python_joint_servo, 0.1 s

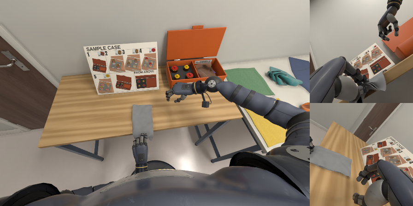R joints 33 57 -55 104 101 -38 -53, 473 -158 965, 11 29 -95, 33 89 31, 27, tips 15 26 124, 23 68 125, 6 68 126, -10 40 66, -22 39 59. L joints 2 19 -87 79 -102 -88 120, 324 23 855, 91 -6 -42, -42 3 -91, 0, tips 15 -37 125, 25 -50 126, 7 -50 126, -10 -40 61, -21 -40 55. Torso joints 830. Base. Head -8 58. Camera 118 -10 1526, 52 -7 -85, -14 -99 0
right.servo_j([0.580, 0.999, -0.962, 1.811, 1.757, -0.666, -0.928])
right.gripper.move(0.027)
right.move_thumb(0.015, 0.026, 0.124)
right.move_index(0.023, 0.068, 0.125)
right.move_middle(0.006, 0.068, 0.126)
right.move_ring(-0.010, 0.040, 0.066)
right.move_little(-0.022, 0.039, 0.059)
left.servo_j([0.033, 0.329, -1.511, 1.385, -1.773, -1.540, 2.102])
left.gripper.move(0.000)
left.move_thumb(0.015, -0.037, 0.125)
left.move_index(0.025, -0.050, 0.126)
left.move_middle(0.007, -0.050, 0.126)
left.move_ring(-0.010, -0.040, 0.061)
left.move_little(-0.021, -0.040, 0.055)
torso.move(0.830)
base.move(0.000, 0.000, 0.000)
head.move(-0.139, 1.013)

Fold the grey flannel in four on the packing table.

right.move_thumb(0.015, 0.026, 0.125)
right.move_index(0.024, 0.068, 0.125)
right.move_ring(-0.010, 0.041, 0.066)
right.move_little(-0.021, 0.039, 0.059)
left.servo_j([0.030, 0.340, -1.515, 1.422, -1.753, -1.533, 2.072])
left.move_thumb(0.021, -0.081, 0.099)
left.move_index(0.016, -0.028, 0.114)
left.move_middle(0.004, -0.028, 0.111)
left.move_ring(-0.010, -0.040, 0.059)
left.move_little(-0.021, -0.040, 0.054)
